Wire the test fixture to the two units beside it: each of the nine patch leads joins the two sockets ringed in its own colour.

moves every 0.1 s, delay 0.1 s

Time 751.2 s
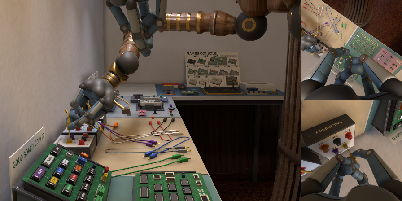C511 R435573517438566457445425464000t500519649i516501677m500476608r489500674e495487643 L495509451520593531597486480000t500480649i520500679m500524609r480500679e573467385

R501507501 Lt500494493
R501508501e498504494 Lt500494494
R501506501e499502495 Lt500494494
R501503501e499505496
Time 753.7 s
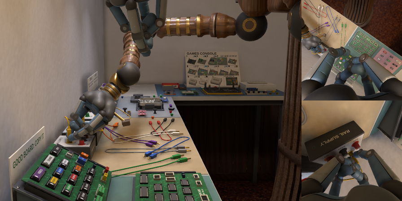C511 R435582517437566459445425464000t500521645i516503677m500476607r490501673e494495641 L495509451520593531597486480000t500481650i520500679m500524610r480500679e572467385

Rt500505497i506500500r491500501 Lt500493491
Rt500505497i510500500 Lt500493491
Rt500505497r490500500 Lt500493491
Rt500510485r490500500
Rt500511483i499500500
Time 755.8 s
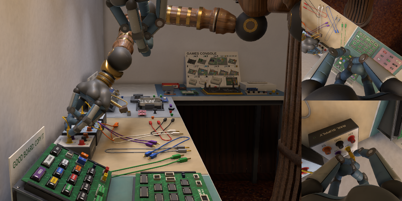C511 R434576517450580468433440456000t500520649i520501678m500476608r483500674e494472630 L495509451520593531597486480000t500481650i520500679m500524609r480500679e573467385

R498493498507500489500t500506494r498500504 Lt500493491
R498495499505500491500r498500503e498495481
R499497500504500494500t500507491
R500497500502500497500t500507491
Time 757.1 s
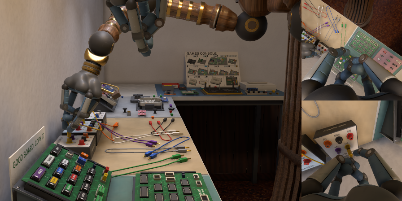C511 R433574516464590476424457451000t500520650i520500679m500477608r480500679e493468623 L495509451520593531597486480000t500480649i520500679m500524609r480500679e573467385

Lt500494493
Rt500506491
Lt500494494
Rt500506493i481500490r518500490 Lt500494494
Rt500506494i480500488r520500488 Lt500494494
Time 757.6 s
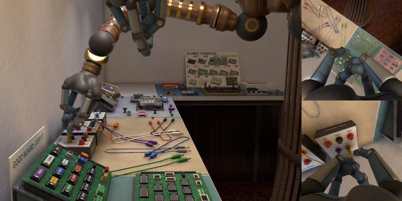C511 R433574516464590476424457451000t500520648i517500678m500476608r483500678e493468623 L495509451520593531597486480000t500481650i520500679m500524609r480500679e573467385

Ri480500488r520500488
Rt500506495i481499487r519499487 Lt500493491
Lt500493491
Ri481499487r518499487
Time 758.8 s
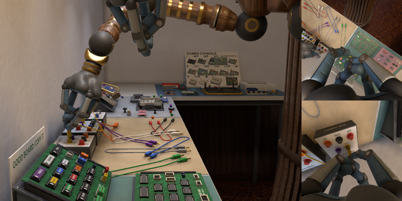C511 R433574516464590476424457451000t500520649i510500674m500476608r490500674e493468623 L495509451520593531597486480000t500481650i520500679m500524609r480500679e573467385

R502509502
R503516502 Lt500493491
R503521502e497512494
R502523503t500506492e497513495 Lt500494493
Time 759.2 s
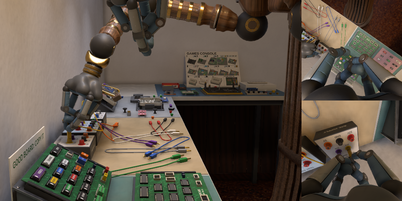C511 R434575516463590476425456451000t500520648i510504673m500476608r489504673e493469623 L496509451520593531597486480000t500480649i520500679m500524609r480500679e572467385

R502527502
R501530502501500498500t500506493 Lt500494494
R500533502 Lt500494494
R500533502t500506495 Lt500494494
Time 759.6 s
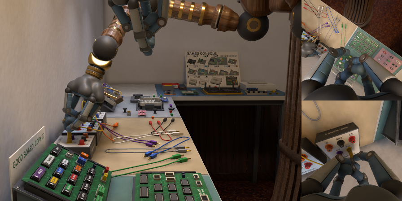C511 R435577517462589476425455451000t500520646i510509671m500476608r489509671e493471623 L496509451520593531597486479000t500481650i520500679m500524609r480500679e572468385

hold
R498525501 Lt500493491
R497515500 Lt500493491
R497506500e499502494
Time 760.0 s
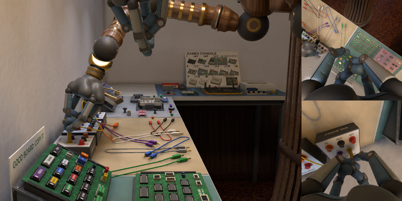C511 R434576517462589476425455451000t500520648i510508672m500476608r489508671e493471623 L495509451520593531597486480000t500480649i520500679m500524609r480500679e572468385

R497499500e500497495
R499497500
Rt500506492 Lt500494493
R502500501t500506493i481499488r519499488 Lt500494494
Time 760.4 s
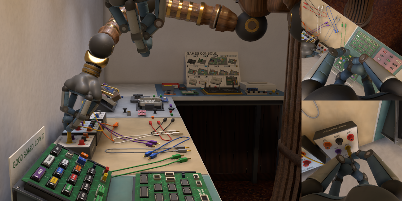C511 R433575516464590477424457451000t500520648i510501674m500476608r490501673e493469622 L495509450520593531597486480000t500480649i520500679m500524609r480500679e572467385

Lt500494494
Rt500506494i481499487r519500487 Lt500494494
Rt500506494i510500500r490500500
Rt500506495i510499501 Lt500493491
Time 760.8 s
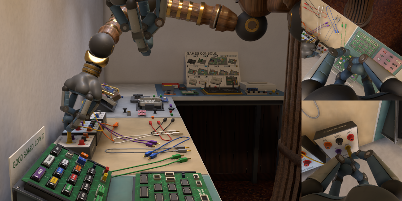C511 R433575516464590477424457451000t500520650i510502674m500476608r490501673e493469622 L495509451520593531597486480000t500481650i520500679m500524609r480500679e573467385

Ri510499500r490499500
Ri512499502r488499502 Lt500493491
Rt500506491i505500503r495499504
Ri500500503r501500503 Lt500494493
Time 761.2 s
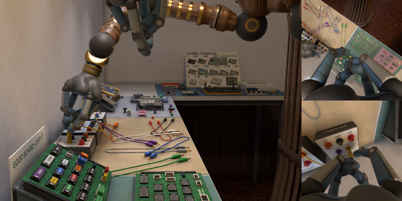C511 R434575516464590477424457451000t500520650i523501675m500477608r477500674e493469622 L495509451520593531597486480000t500480649i520500679m500524609r480500679e573467385

Ri495500501r506500501
Ri496499502r504500502 Lt500494494
Rr500500503 Lt500494494
Rt500506494 Lt500494494
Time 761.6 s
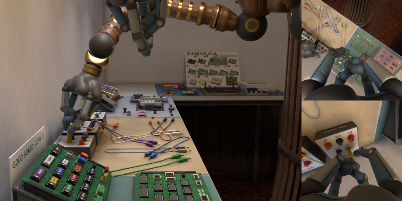C511 R433575516464590477424457451000t500520648i520500678m500476608r481500677e493469622 L495509451520593531597486480000t500481650i520500679m500524609r480500679e573467385

hold
Rt500506494 Lt500493491
Rt500506494 Lt500493491
R504497504t500506494
R511493508501500499500t500506492
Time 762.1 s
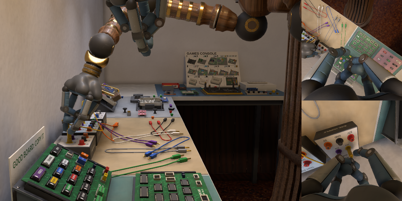C511 R434575516464590477424457451000t500520649i520500679m500477608r480500679e493469623 L495509451520593531597486480000t500480649i520500679m500524609r480500679e573467385

R518485513502500496500t500506491
R524478515504500492500 Lt500494493
R525478517507502489500e505483501 Lt500494494
R524483516508506488500
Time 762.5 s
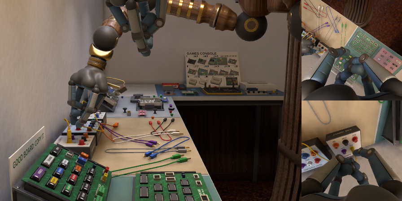C511 R441570521470593480422464450000t500520648i520500679m500476608r480500679e495464627 L495509451520593531597486480000t500480649i520500679m500524609r480500679e573467385

R522489514508510487500t500506494 Lt500494494
R520495513507512487500t500506494
R519499513505513488500t500506495 Lt500493491
R518501514504514489500t500506495e498503494
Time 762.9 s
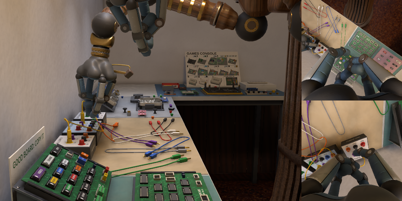C511 R451565528486599493411484458000t500520649i520500679m500476608r480500679e496459625 L495509450520593531597486480000t500481650i520500679m500524609r480500679e573467385

R518502514504514489500t500506494e498503495
R518503512503514489500t500507491e497507497
R517505512503515489500e497510500
R516505513502515489500e497512503 Lt500494493
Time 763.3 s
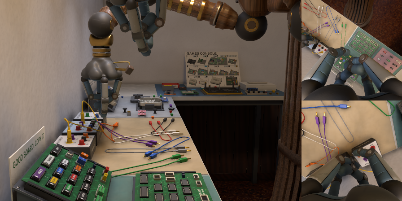C511 R460566534503600500402503481000t500520649i520500679m500477608r480500679e496461625 L495509451520593531597486480000t500480649i520500679m500524609r480500679e573467385

R516505513501514489500e498511506 Lt500494494
R516506514501514489500t500506493
R517507514500514489500 Lt500494494
R517507514499514489500t500506494
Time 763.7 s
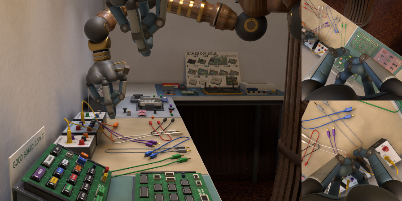C511 R468569539520598499402520503000t500520649i520500679m500476608r480500679e495465630 L495509451520593531597486480000t500481650i520500679m500524609r480500679e573467385

R517507514499514490500t500506495 Lt500493491
R517508514498515490500t500506494
R517509514497515489500e502515521
R517510515497514489500t500507491
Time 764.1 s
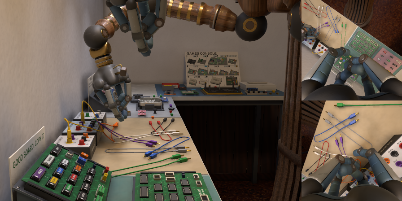C511 R475572545534594491409535524000t500520650i520500679m500477608r480500679e497470640 L495509451520593531597486480000t500480649i520500679m500524609r480500679e573467385

R517510515496514490500t500507491
R517511516495514490500t500506491 Lt500494493
R518512516495514490500t500506492 Lt500494494
R518513515495514491500t500506493 Lt500494494
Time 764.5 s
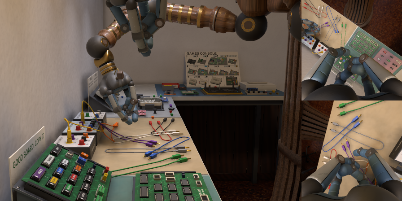C511 R483577550545586476423550540000t500520648i520500679m500476608r480500679e500478654 L495509451520593531597486480000t500480649i520500679m500524608r480500679e573467385

R517515515494514491500t500506494e512521530 Lt500494494
R517518515494514491500t500506494e514525531
R515519512495512493500t500506494e513528527 Lt500493491
R511521509496508496500t500506494e510525519
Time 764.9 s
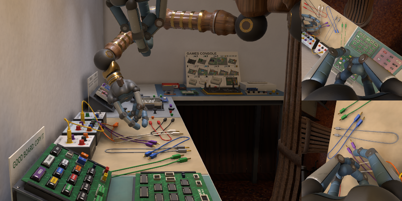C511 R490583555548578461439562549000t500520650i520500679m500476608r480500679e505485664 L495509451520593531597486480000t500481650i520500679m500524609r480500679e573468385

R507518506497505498500e505519509
R503509503t500507491
R501503502
R501501501500500500500 Lt500494493
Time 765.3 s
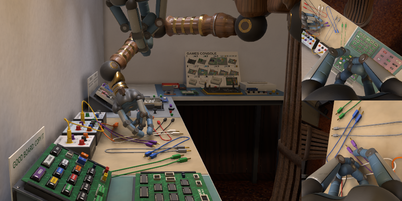C511 R493590557548574454446567551000t500520649i520500679m500477608r480500679e508492671 L495509451520593531597486480000t500480649i520500679m500524609r480500679e573468385

Lt500494494
Rt500506493 Lt500494494
Lt500494494
R503501500499499499500t500506494
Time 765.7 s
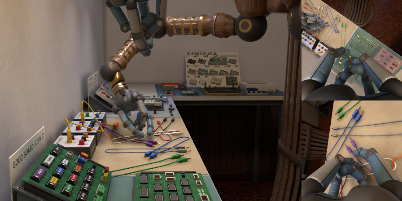C511 R493591558548574454446567551000t500520649i520500679m500476608r480500679e508492671 L495509451520593531597486480000t500481650i520500679m500524609r480500679e573468385

R506504498497499497500t500506494 Lt500493491
R508506496496499495500t500506494 Lt500493491
R509507496496499494500
R508507497497499496500t500507491
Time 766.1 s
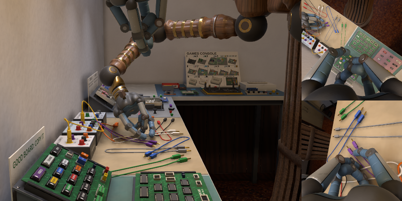C511 R496593556554568451450573547000t500520650i520500679m500477608r480500679e508500670 L495509451520593531597486480000t500480649i520500679m500524609r480500679e573468385

R507507497498499499500 Lt500494493
R507506496
R509503495500500500500 Lt500494494
R508501496t500506493 Lt500494494
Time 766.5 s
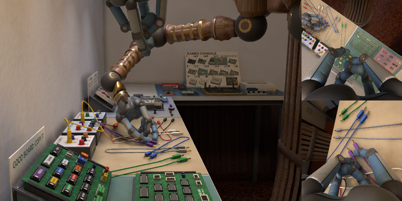C511 R499596554555567450450574545000t500520649i519500678m500476608r480500679e508503670 L495509451520593531597486480000t500481650i520500679m500524608r480500679e573468385

R504501498i501501501 Lt500494494
Rt500506494
Rt500506494r501501500 Lt500493491
Rt500506494 Lt500493491
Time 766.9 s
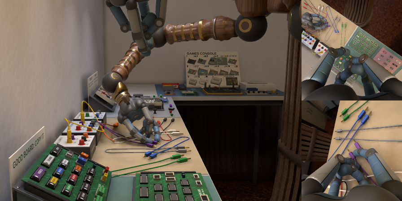C511 R500596553555567450450574545000t500520651i519500679m500476608r480499679e508503670 L495509451520593531597486480000t500481650i520500679m500524609r480500679e573468385

Rr502502500
Rt500507491i502501501
Ri503502501 Lt500494493
Ri481501490r518501491
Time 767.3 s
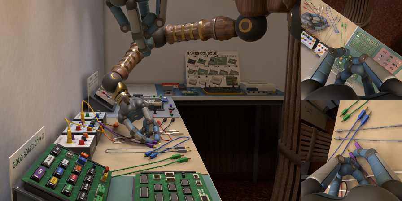C511 R500596553555567450451574545000t500520649i519500679m500477608r481500679e508503670 L495509451520593531597486480000t500480649i520500679m500524608r480500679e573468385

Ri480501488r520501488 Lt500494494
Rt500506493 Lt500494494
Ri486500492 Lt500494494
Rt500506494
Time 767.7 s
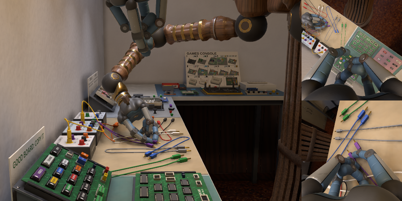C511 R500596553555567450450574545000t500520649i513501676m500476608r487500676e508503670 L495509451520593531597486480000t500481650i520500679m500524609r480500679e573468385

Rt500506495 Lt500493491
Lt500493491
hold
Rt500506491i486500491r513500492
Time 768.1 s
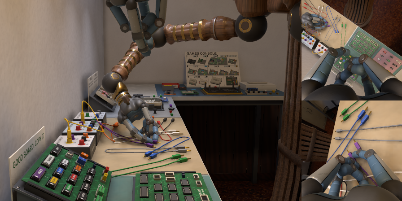C511 R500596553555567450450574545000t500520651i514501676m500477608r487500676e508503670 L495509451520593531597486480000t500480649i520500679m500524609r480500679e573468385

Lt500494493
hold
Lt500494494
Lt500494494
R500495501 Lt500494494
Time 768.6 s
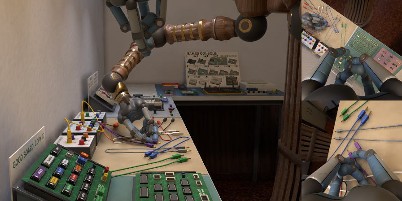C511 R500596553555567450450574545000t500520649i513501676m500476608r487501676e508503670 L495509451520593531597486480000t500481650i520500679m500524608r480500679e573468385

R498486500501498502500e496489495
R495479498503496504500e491476488 Lt500493491
R491475495506493507500 Lt500493491
R487474493507491509500
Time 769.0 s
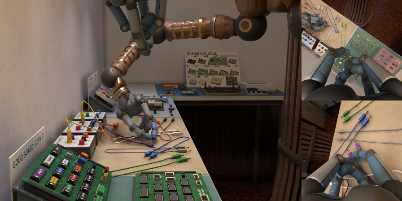C511 R497590552554571455446570546000t500520649i513501676m500476608r487500676e505493665 L495509451520593531597486480000t500480649i520500679m500524609r480500679e573467385

R484474492508490511500
R484478493508489512500 Lt500494493
R484480493507489512500e490465469
R484481493507489512500e492467469 Lt500494494
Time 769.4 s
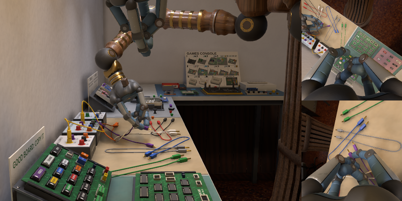C511 R490580549547584472428554543000t500520648i513501676m500476608r487500676e500477653 L495509450520593531597486480000t500480649i520500679m500524608r480500679e573467385

R484482493507489513500 Lt500494494
R485484493506489514500 Lt500494494
R485484493505489514500
R485485494505490514500 Lt500493491
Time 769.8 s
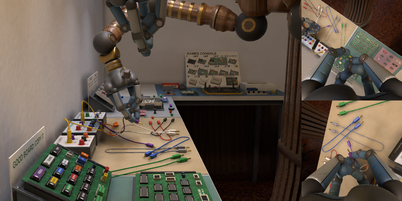C511 R482573546532594488412535534000t500520649i513501676m500476608r487499676e499464642 L495509451520593531597486480000t500481650i520500679m500524609r480500679e573467385

R485486494504490514500 Lt500493491
R485486494503489514500e499491486
R485486494503489514500e498499492
R486487494503489514500e498502495 Lt500494493
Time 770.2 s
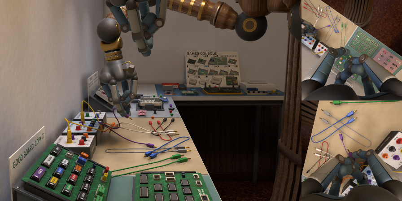C511 R475568544516599496404516522000t500520648i513501676m500476608r487499676e499458637 L495509451520593531597486480000t500480649i520500679m500524609r480500679e573467385

R486488495502489514500e498504497
R486489494501490515500e498507500 Lt500494494
R485488494500490515500e499503500 Lt500494494
R485489495500489515500e500500501 Lt500494494
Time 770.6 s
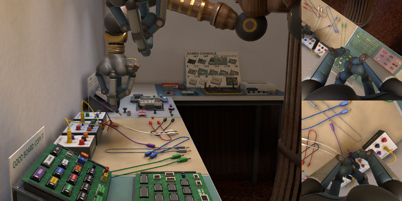C511 R466562541491600500400491504000t500520649i513502676m500476608r487499676e499459637 L495509451520593531597486480000t500481650i520500679m500524608r480500679e573467385

R485489495500489515500e499505504
R485490495499489514500e499508506 Lt500493491
R484490495498489514500 Lt500493491
R485491496497489515500
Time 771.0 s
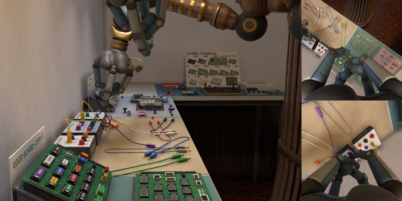C511 R458557538471595496405470487000t500520649i513502675m500476608r487499676e499460639 L495509451520593531597486480000t500480649i520500679m500524609r480500679e573467385

R485491495496489515500
R484492495496489514500 Lt500494493
R483493495496489514500e502503509
R482495494495489514500e502505510 Lt500494494
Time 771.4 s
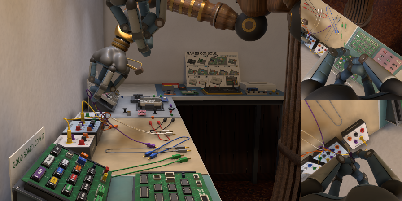C511 R451554535454588487416452475000t500520648i513502675m500476608r487499676e500460643 L495509451520593531597486480000t500480649i520500679m500524608r480500679e573467385

R482498492494489513500 Lt500494494
R482505491494489512500 Lt500494494
R480515490493488512500
R482526491494490511500e494543510 Lt500493491
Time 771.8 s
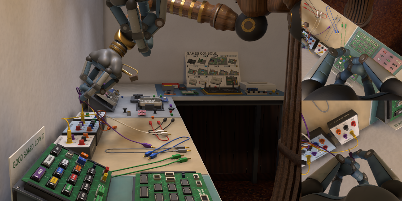C511 R442553531442576472432435466000t500520649i513502675m500476608r487498676e501464647 L495509451520593531597486480000t500481650i520500679m500524609r480500679e573467385

R488535494495493508500e494546506 Lt500493491
R494536496496495505500e495543503
R498530499e497533502
R501519501e498521499 Lt500494493
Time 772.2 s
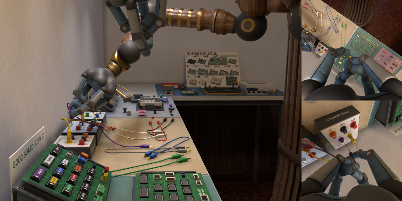C511 R435568526437566459445425464000t500520648i513502675m500476608r487498676e498485651 L495509451520593531597486480000t500480649i520500679m500524608r480500679e573467385

R502509502e499511499
Re499503498 Lt500494494
R501500501 Lt500494494
Lt500494494
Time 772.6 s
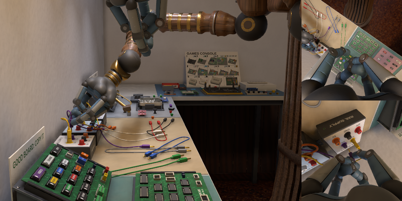C511 R435572527437566459445425464000t500520648i513502675m500476608r487498676e498487651 L495509451520593531597486480000t500480650i520500679m500524608r480500679e573467385

hold
Lt500493491
Lt500493491
hold
R501498501502501499500
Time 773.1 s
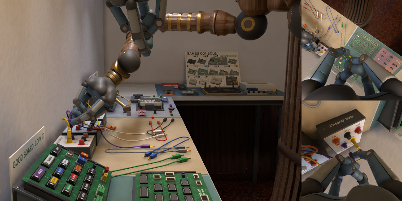C511 R435572526437566459445425464000t500520648i513502675m500476608r487498676e498487651 L495509451520593531597486480000t500480649i520500679m500524608r480500679e573467385

R500498500504502498500 Lt500494493
R500497499506503497500
R501497499508504496500 Lt500494494
R501497500507504496500 Lt500494494
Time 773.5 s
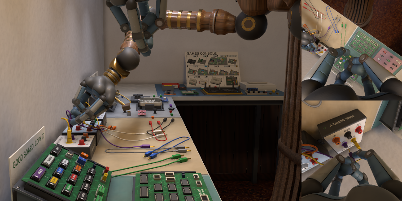C511 R435572526438571466441430461000t500520648i513502675m500476608r487498676e496480644 L495509451520593531597486480000t500480649i520500679m500524608r480500679e573467385

R501498500506503496500 Lt500494494
hold
Lt500493491
Lt500493491
